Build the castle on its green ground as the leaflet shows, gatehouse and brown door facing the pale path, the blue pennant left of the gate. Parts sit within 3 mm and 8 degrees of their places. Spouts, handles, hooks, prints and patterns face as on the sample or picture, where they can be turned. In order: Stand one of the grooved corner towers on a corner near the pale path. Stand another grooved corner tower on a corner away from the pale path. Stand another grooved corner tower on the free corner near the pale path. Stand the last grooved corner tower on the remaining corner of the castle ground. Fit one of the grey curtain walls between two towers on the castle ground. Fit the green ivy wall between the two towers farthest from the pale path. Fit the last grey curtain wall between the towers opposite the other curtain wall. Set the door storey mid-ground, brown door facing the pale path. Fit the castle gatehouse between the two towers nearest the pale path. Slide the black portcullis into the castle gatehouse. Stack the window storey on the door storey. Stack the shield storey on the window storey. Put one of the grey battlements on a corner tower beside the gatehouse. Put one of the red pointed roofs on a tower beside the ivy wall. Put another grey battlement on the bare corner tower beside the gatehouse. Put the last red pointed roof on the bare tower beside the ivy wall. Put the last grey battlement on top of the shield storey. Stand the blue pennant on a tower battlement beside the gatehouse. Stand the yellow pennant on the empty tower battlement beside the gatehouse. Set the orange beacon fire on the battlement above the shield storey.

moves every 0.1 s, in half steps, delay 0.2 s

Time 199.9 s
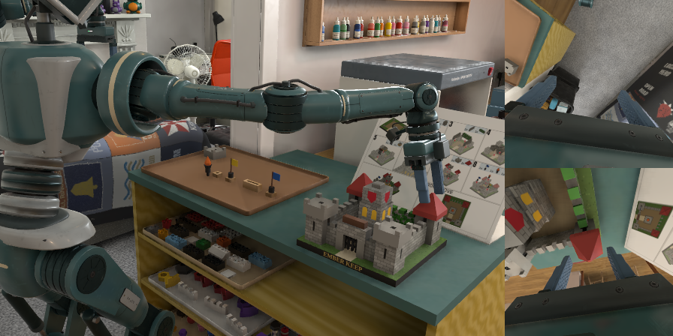C519 R598599496519596480569501572063e516551484 L375559652500600500407500537110e311516616

R431490579502502504500
R426502582504502505500
R426510585504502505500
R426514585504502505500
R425516587504502505500
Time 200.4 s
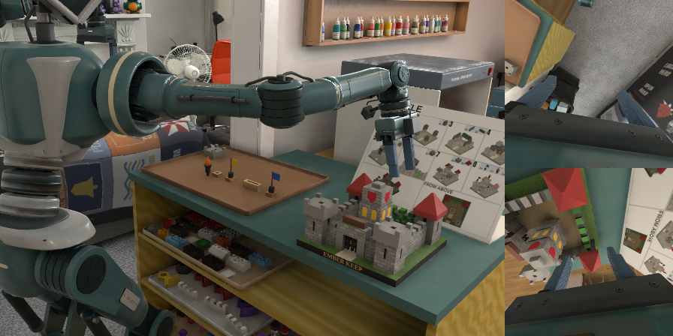C519 R583594514517597482570501571063e514548478 L375560652500600500407500537110e311516616

R425514587504502505500
R426512585505502504500
R428512583505502504500
R426512585504502505500
R428512586504502505500
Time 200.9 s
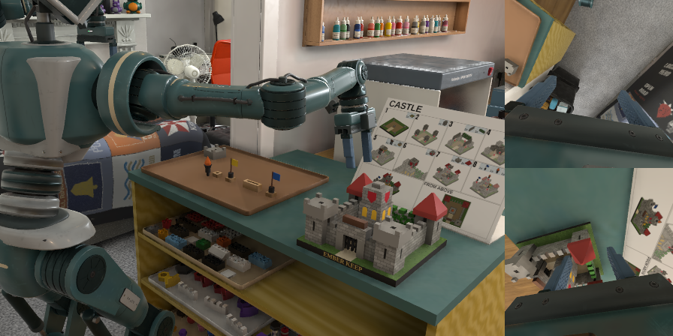C519 R563598537514598484572500570063e516551483 L375560652500600500407500537110e311516616

R429512585505502504500e513520547
R428512583505502504500e513516551
R426514585502502504500e511518560
R428514583502502504500
R426512585505502504500
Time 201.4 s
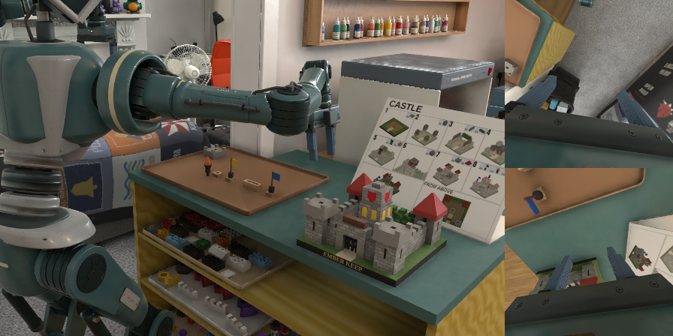C519 R544601560511599488573500568063e519557496 L375560652500600500407500537110e311516616

R428512583505502504500
R426512585504502505500
R429512585
R429512585503502502500
R428512583505502504500
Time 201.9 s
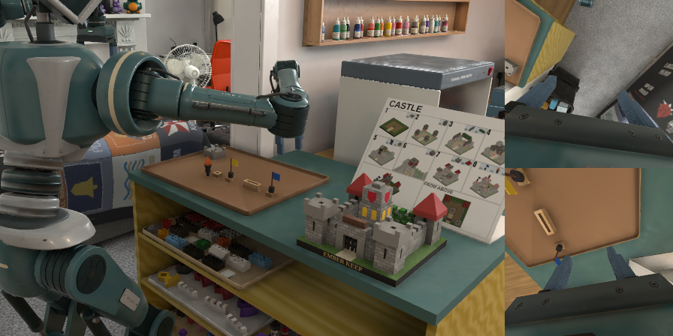C519 R523605585508599490574501567063e519563516 L375559652500600500407500537110e311516616

R428512583505502504500
R428512583505502504500e477500580
R426512585e472496581
R429510585503502502500
R428512583505502504500
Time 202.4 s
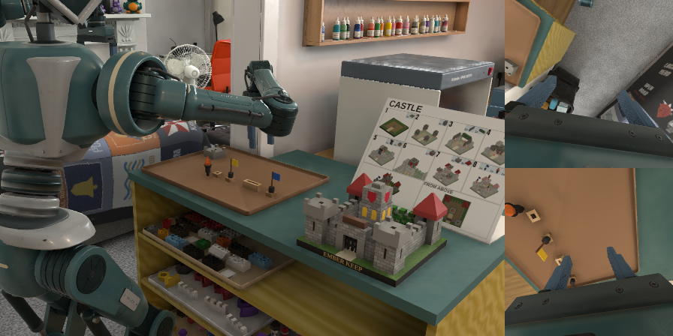C519 R506608605505600493575501566063e513566538 L375559652500600500407500537110e311516616

R428512583505502504500
R428512583505502504500
R428512586505502504500
R432512581503502502500
R435516576503502502500
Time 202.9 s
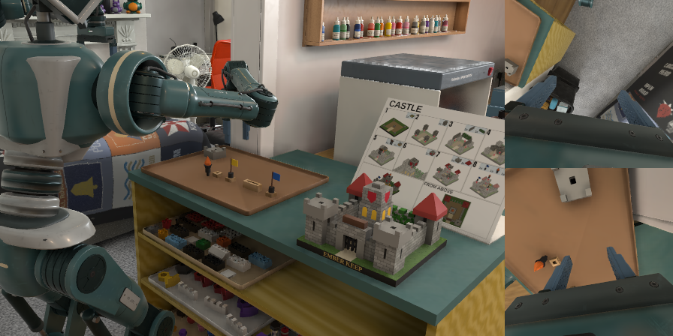C519 R486611627502600496577501564063e499567559 L375560652500600500407500537110e311516616

R444524564
R461532548504502501500
R477532528
R491526513
R496516505
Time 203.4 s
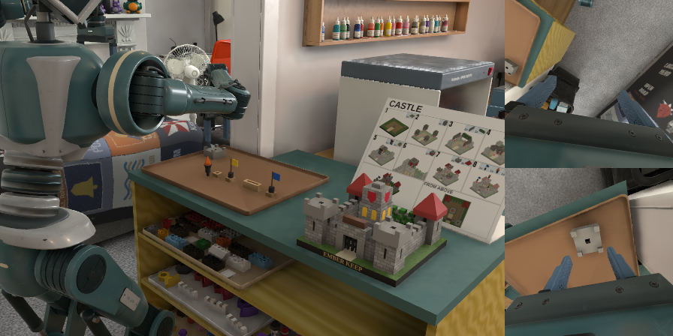C519 R472617644501600498578500563063e485568572 L375560652500600500407500537110e311516616

hold
hold
hold
R501506498
R503514500
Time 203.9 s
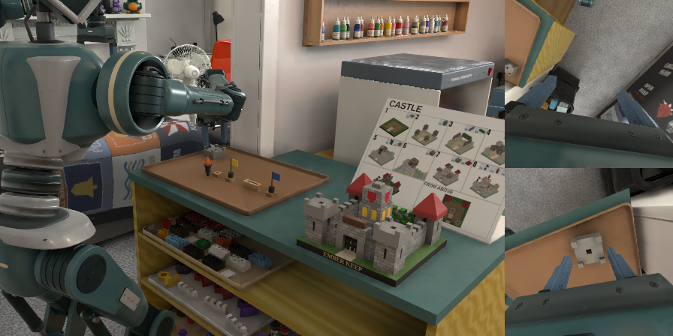C519 R471620645501600499578500563063e484568572 L375559652500600500407500537110e311516616

R503526500
R500532500
R498532499499500502500
R500524500
R500518500
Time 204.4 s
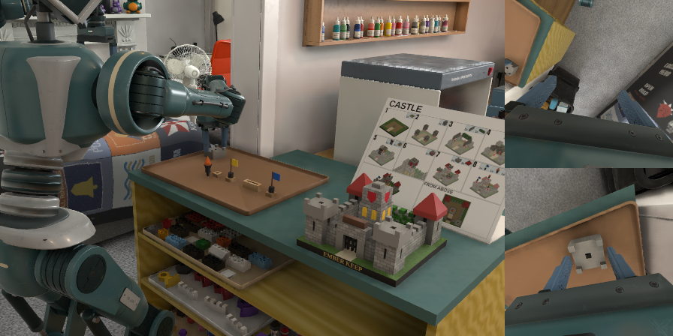C519 R472626645500600499578501563063e483571572 L375560652500600500407500537110e311516616

R501514498
R500508500
hold
hold
R500500500500500500484
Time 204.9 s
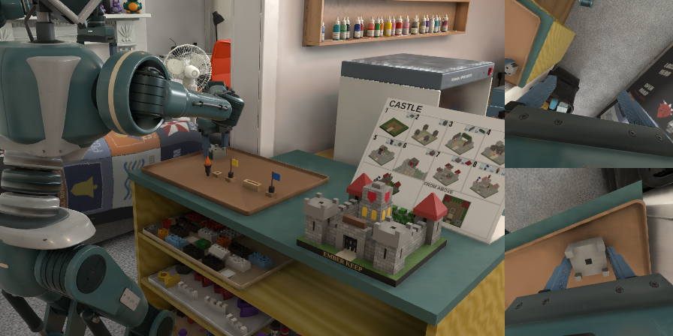C519 R472629645500600498578501563063e483572572 L375560652500600500407500537110e311516616

hold
hold
hold
R500498500
R501490498500500500492
R504478495
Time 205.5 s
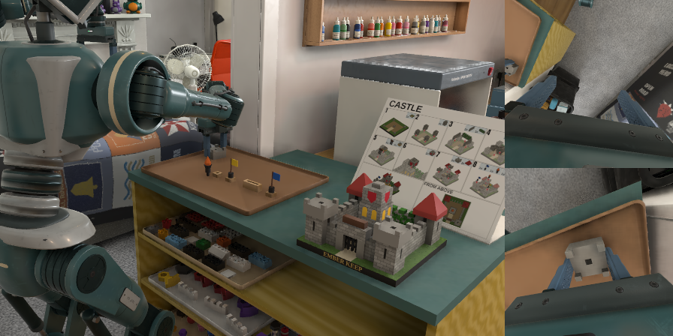C519 R472629645500600498578501563054e483572572 L375560652500600500407500537110e311516616

R513466482
R523458465500498500500
R539460442
R550466423500498500500
R558474413
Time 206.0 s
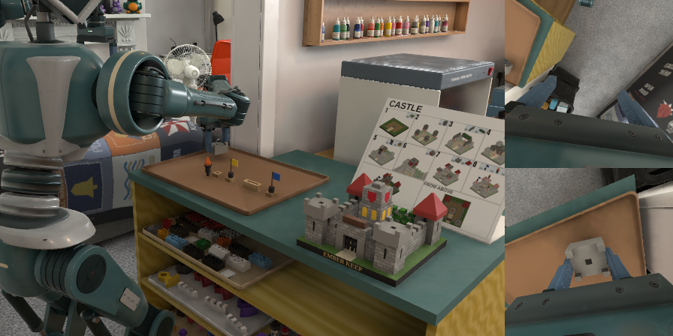C519 R475622640500600499577500564054e492570565 L375560652500600500407500537110e311516616

R558476409499498502500
R558476409497498500500
R558478409497496500500
R559480412
R559478412
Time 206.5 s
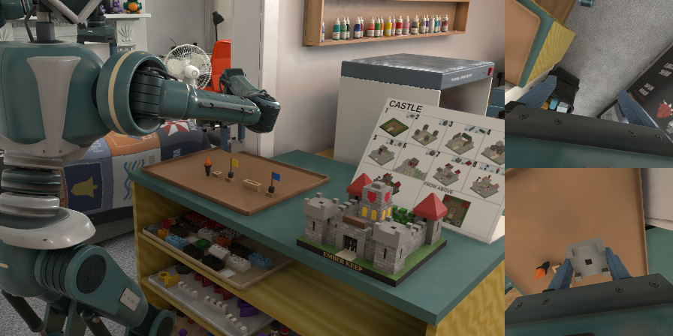C519 R492614614500600499576500565054e510569543 L375560652500600500407500537110e311516616

R560478410500498500500
R559478412
R559478412497498500500
R559476412497496500500
R559478412
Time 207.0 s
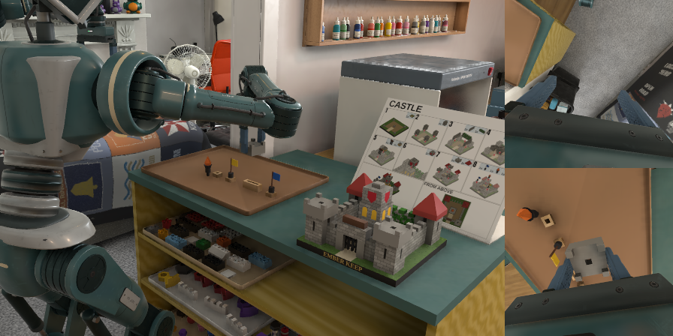C519 R506609593500600499575500566054e518564518 L375560652500600500407500537110e311516616

R559478412500498500500
R560478410
R559478412500498500500
R559476412498498499500
R557476410498498499500
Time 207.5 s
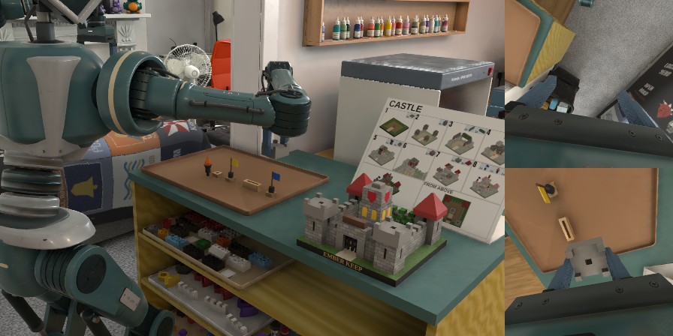C519 R521603569500600499573501568054e518555493 L375560652500600500407500537110e311516616

R559478412500498500500
R559478412500498500500
R560476410498498499500
R559476412498498499500
R559478412e473480456
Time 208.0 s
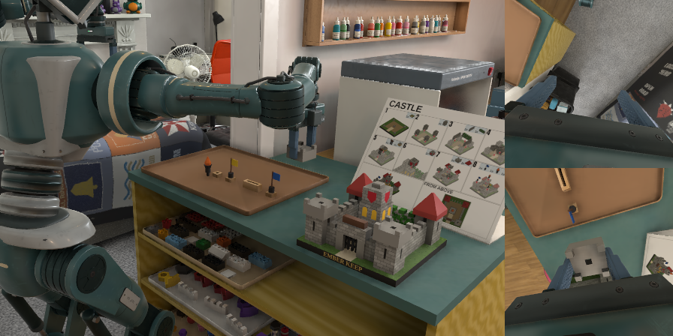C519 R536596545500600499572501569054e511546474 L375560652500600500407500537110e311516616

R559478412499498502500e475486462
R559478412500496500500e478486469
R560476410e480486473
R559478412498498499500e486490482
R559478412498498499500e491492489
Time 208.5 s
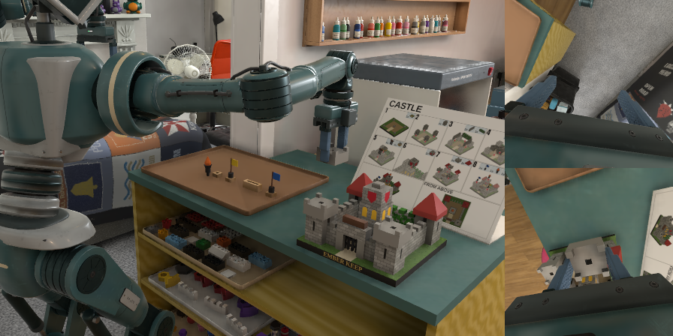C519 R552590521500600499570501571054e505541464 L375560652500600500407500537110e311516616

R556482415498498499500e495494494
R550488423498498499500e498500496
R540502440e500502500
R530514455
R517520473
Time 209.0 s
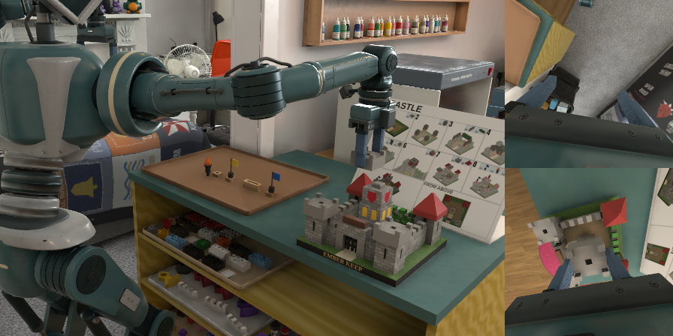C519 R566586499499600498569502572054e503540462 L375559652500600500407500537110e311516616

R508518489
hold
hold
R499500502
hold
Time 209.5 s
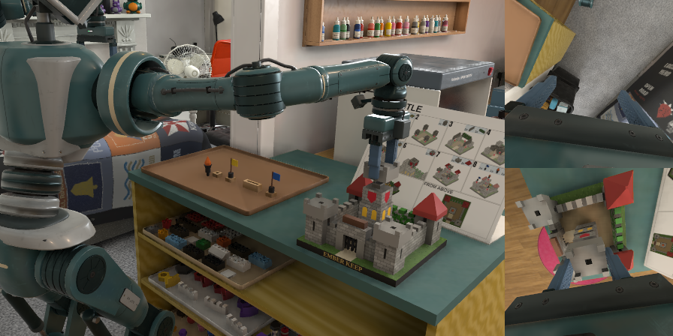C519 R570590495500600498569502572054e503540462 L375559652500600500407500537110e311516616

hold
R498502499
R498506499502500501500
R497508498
R497508498
R498510499
R500510500
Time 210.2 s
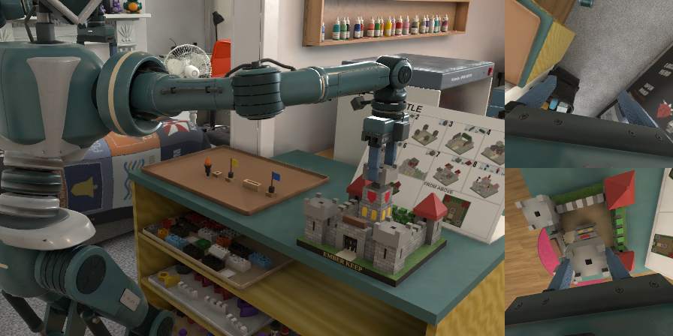C519 R569591494499600498569502572054e503540461 L375559652500600500407500537110e311516616

R500510500
R500510500
R500510500
R500510500
R500510500
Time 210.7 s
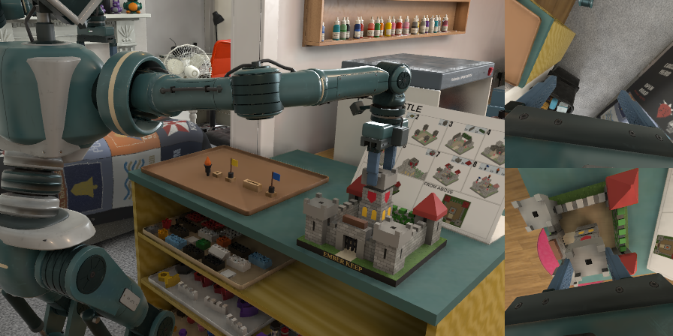C519 R569594494499600498569502572054e502540461 L375560652500600500407500537110e311516616

R500508500
hold
R500500500
hold
hold
hold
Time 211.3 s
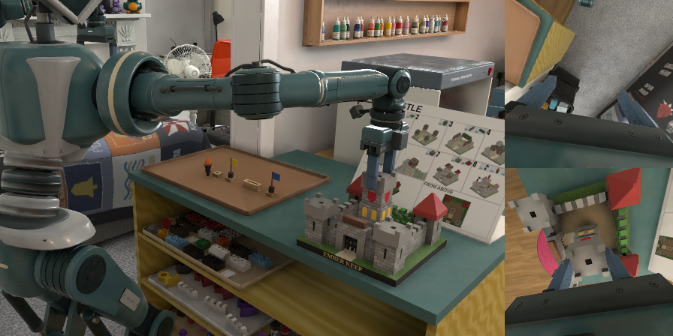C519 R569595494499600498569502572054e503541461 L375560652500600500407500537110e311516616

hold
hold
R500500500500500500510
R500500500500500500509
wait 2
R500496500
R500488500
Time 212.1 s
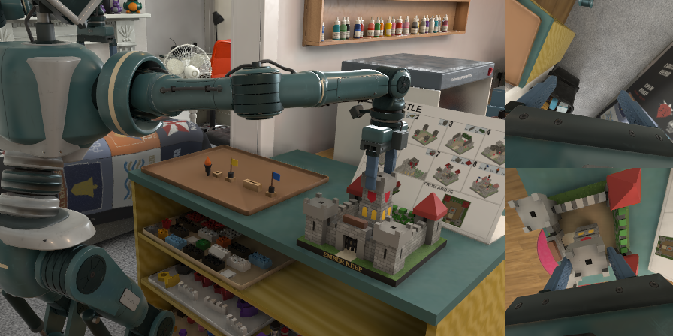C519 R569595494499600498569502572063e502541461 L375560652500600500407500537110e311516616

R499476502
R495460506
R486454517500500500464
R470464535
R453482555
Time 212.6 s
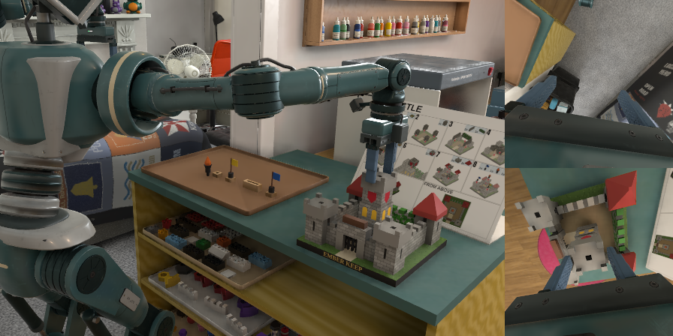C519 R568589495499600498569502572063e502539461 L375559652500600500407500537110e311516616

R440502570
R435518576
R433526580e503506502
R432530581502500501500e506512505
R432532581e512514511
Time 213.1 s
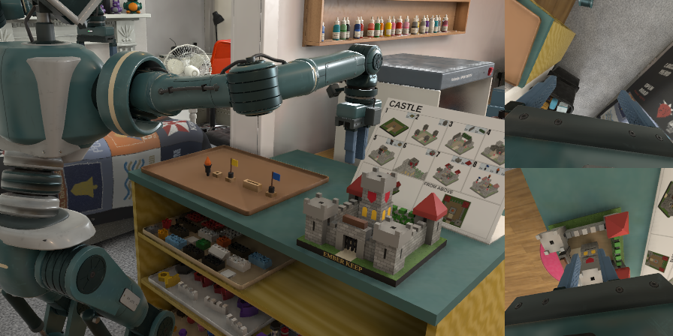C519 R554588511500600498569502572027e502539460 L375559652500600500407500537110e311516616

R434532578
R434530578
R434532578
R433532580501502498500
R434534578
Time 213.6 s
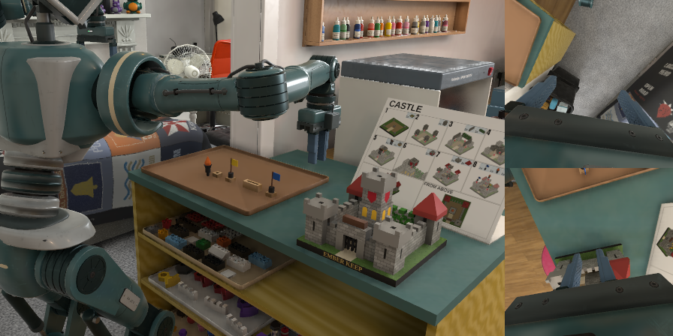C519 R536596533500600498569501572027e507542466 L375559652500600500407500537110e311516616

R435540576
R441546571502500501500
R448552561
R458554548
R471554533
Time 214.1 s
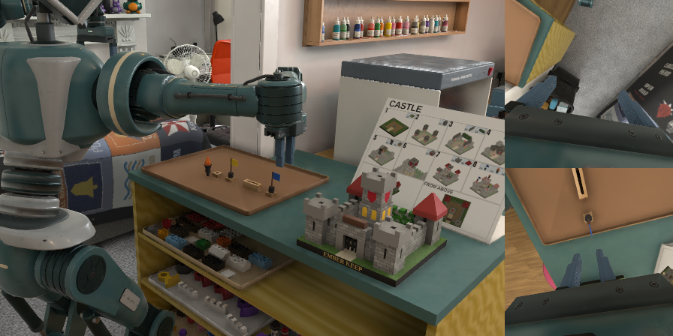C519 R520607553501600499570500572027e515550480 L375560652500600500407500537110e311516616

R483546520
R494532508
R499518502
hold
hold
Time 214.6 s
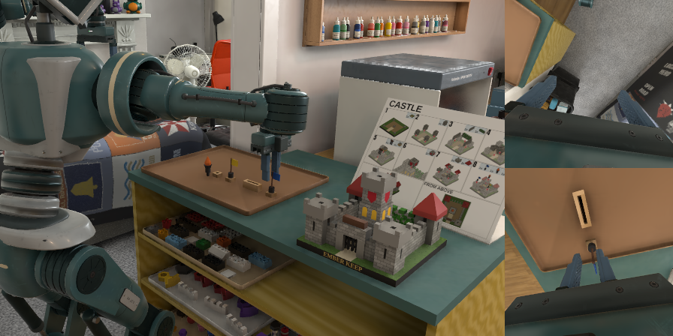C519 R515618559501600499570500572027e517554486 L375559652500600500407500537110e311516616

R500500500
hold
R502500501
R505502506499500502500
R506508509
R504520508
R503528502
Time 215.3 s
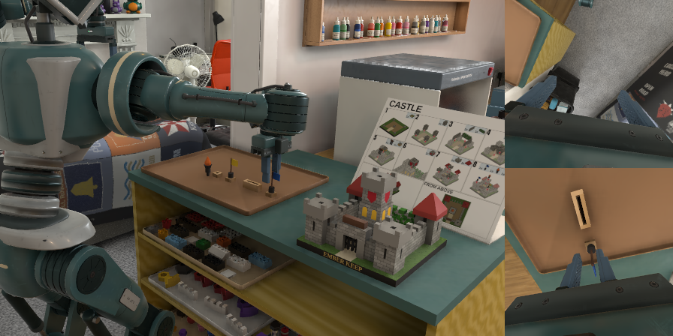C519 R515619560500600499570501572027e517555487 L375559652500600500407500537110e311516616

R500526500
R500520500
R500516500
R500510500
hold
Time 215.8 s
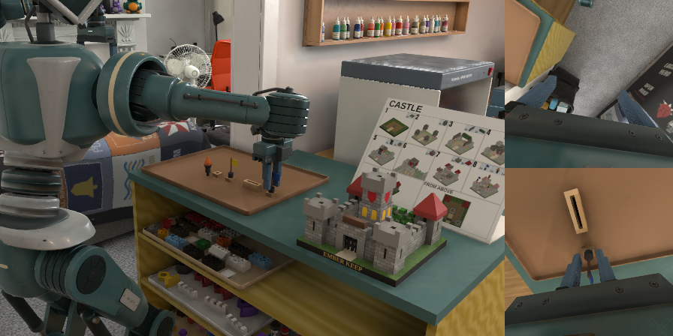C519 R516625561500600498570501572027e517556488 L375560652500600500407500537110e311516616

R500500500
R500500500500500500483
hold
hold
hold
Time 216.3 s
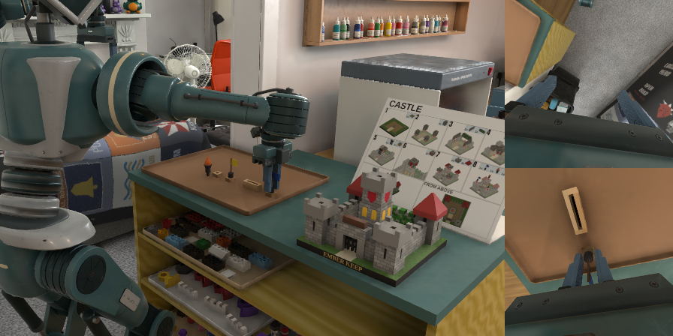C519 R516626561500600498569501572016e517556488 L375559652500600500407500537110e311516616

R500496500
R500488500500498500494
R501476498500498500504
R503462492500500500500
R508452476
R517450448
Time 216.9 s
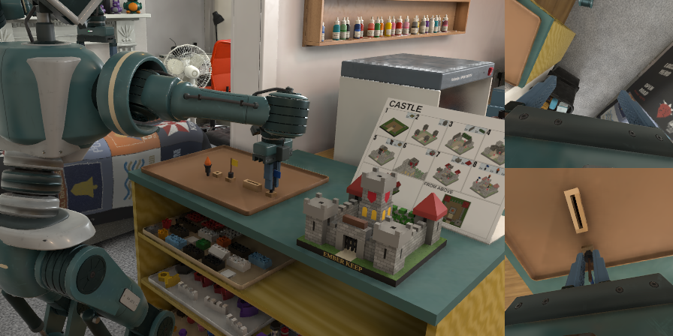C519 R516623560500600498569501573015e517555487 L375560652500600500407500537110e311516616

R527452425498500499500
R533456410e461450420
R535462404
R534464401498500499500
R535464400
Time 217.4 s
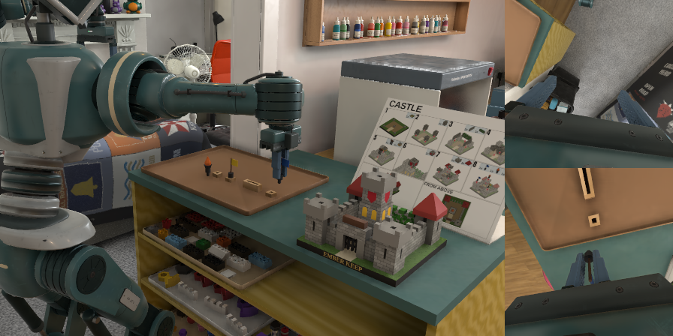C519 R523609541501600498569501572015e508543469 L375559652500600500407500537110e311516616

R535464400
R535464400498500499500
R535464400e440478450
R535468404497500500500e447488457
R535474407
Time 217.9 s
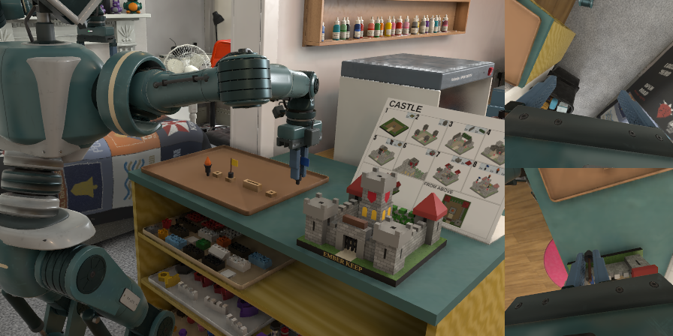C519 R531600517502600498569501572015e492533452 L375560652500600500407500537110e311516616

R531484416497500498500
R523500433
R516514454
R509520477
R503516492
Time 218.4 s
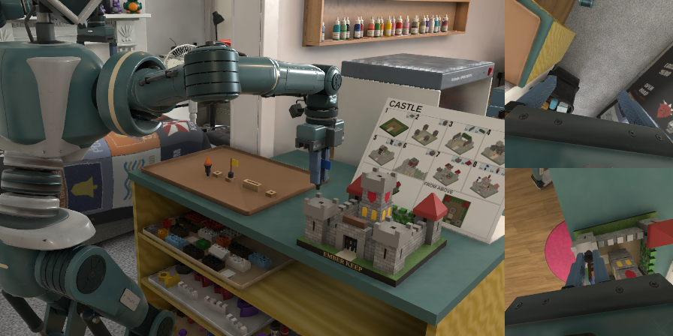C519 R538596495502600496569501572015e483531446 L375559652500600500407500537110e311516616

R501508498
hold
hold
R500502500
R500504500501498498500
R500508500
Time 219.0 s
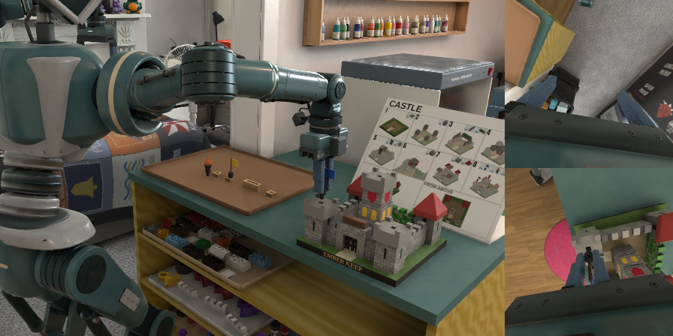C519 R539599493502600496569501572015e483531446 L375560652500600500407500537110e311516616

R500510500501498498500
R501510498
R501510498501500498500
R500510500
R500500500
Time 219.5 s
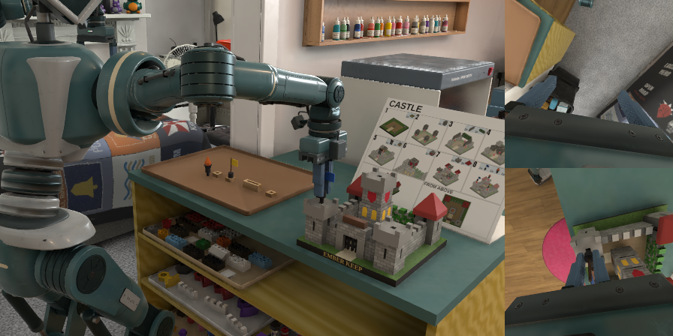C519 R539601493503600497568500573015e482532445 L375560652500600500407500537110e311516616

hold
hold
hold
hold
hold
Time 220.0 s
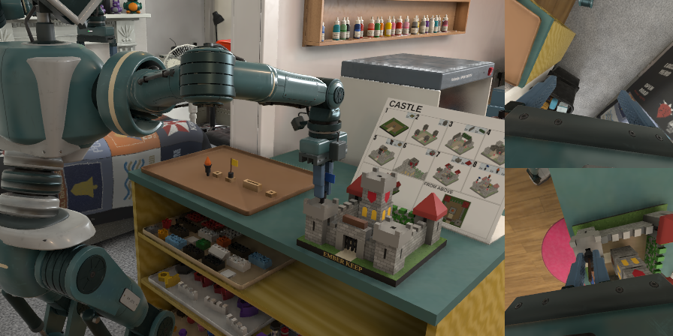C519 R539602493504600497568499573015e482532445 L375560652500600500407500537110e311516616

R500498500
hold
R500498500
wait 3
R499502502
R496504502
R497508500502500501500
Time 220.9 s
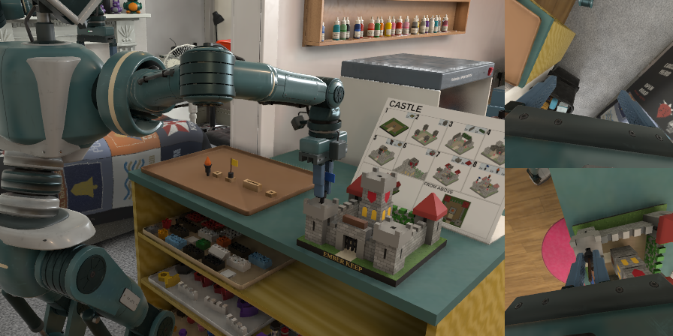C519 R539601493504600497568499573015e482532445 L375559652500600500407500537110e311516616

R500508500
R500510500
R500510500
R500510500
R500508500
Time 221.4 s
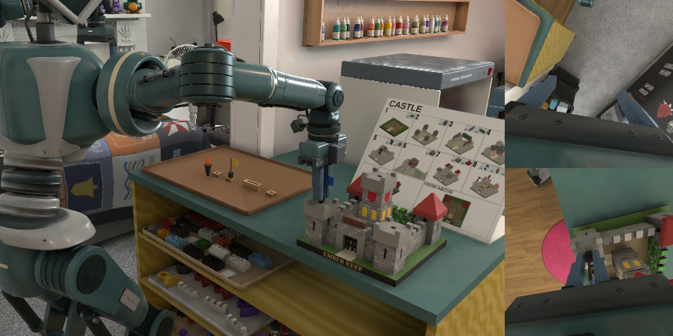C519 R538604493503600498568499573015e482532445 L375560652500600500407500537110e311516616

hold
R500502500
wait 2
R500502500500500500510
R500502500500500500509
hold
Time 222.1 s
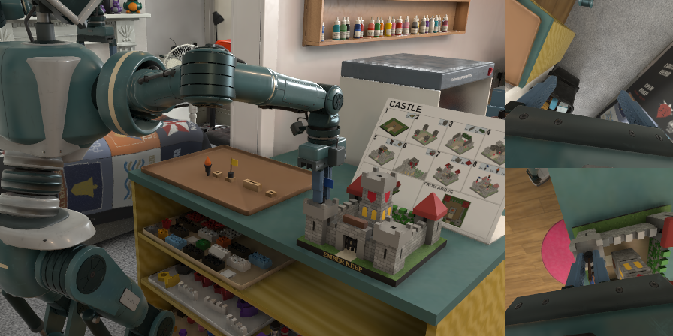C519 R539605493504600498568499573015e483532445 L375560652500600500407500537110e311516616

hold
R500494500
R500484500
R500466500
R500446500
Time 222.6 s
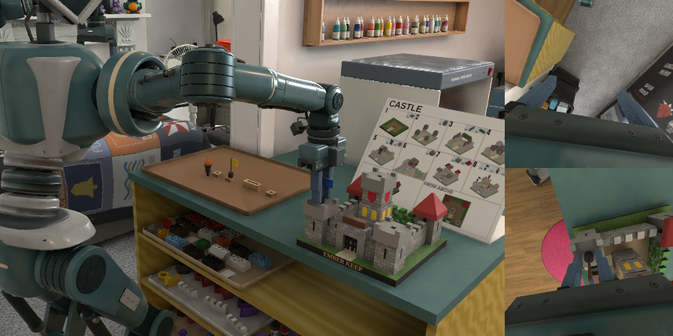C519 R538603493503600498568499573024e482532445 L375559652500600500407500537110e311516616

R497438508
R489444519
R475462541500500500503e508498506
R462482566
R453500587
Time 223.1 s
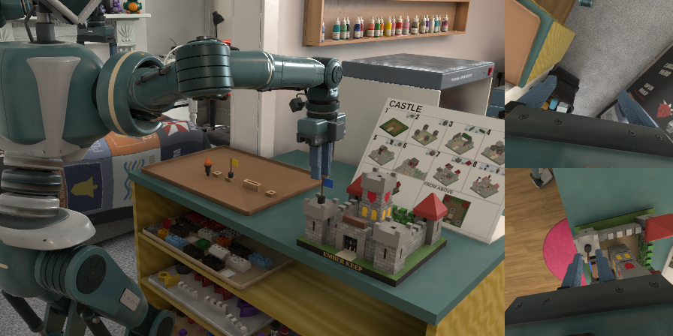C519 R536590497504600498568499573027e481529446 L375559652500600500407500537110e311516616

R448514593500500503500
R447520597
R447520597
R445520596
R445520596500502503500
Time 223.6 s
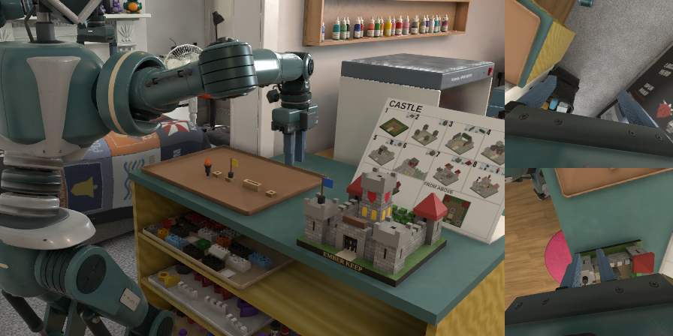C519 R523593522503600498568499573027e493531454 L375560652500600500407500537110e311516616

R445520596e572552571
R444520598
R446520599502500501500
R447520597
R447520597
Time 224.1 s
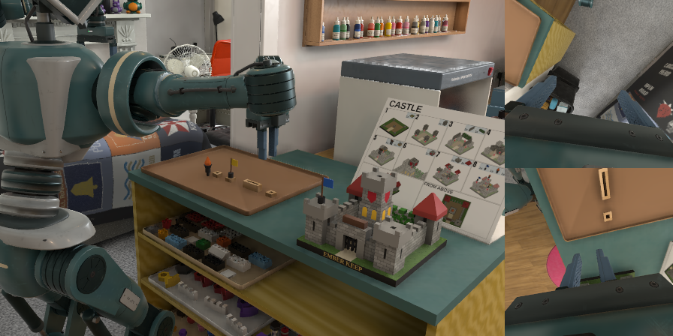C519 R509598548502600498569500573027e512544474 L375559652500600500407500537110e311516616

R445520596502500501500
R445524596
R448530596502500501500
R450540590
R457550577
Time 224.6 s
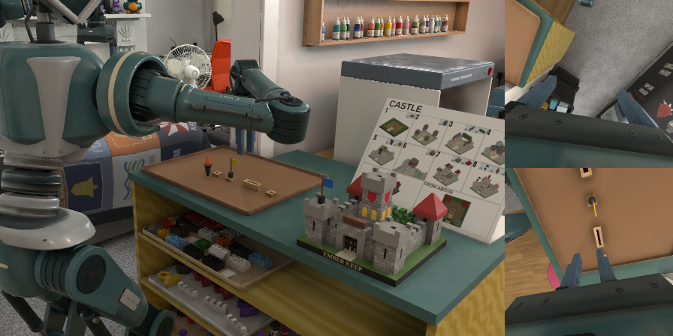C519 R495604574501600498569500572027e519566506 L375559652500600500407500537110e311516616

R467554560502500501500
R478556538
R489548519
R497534508
R499516504
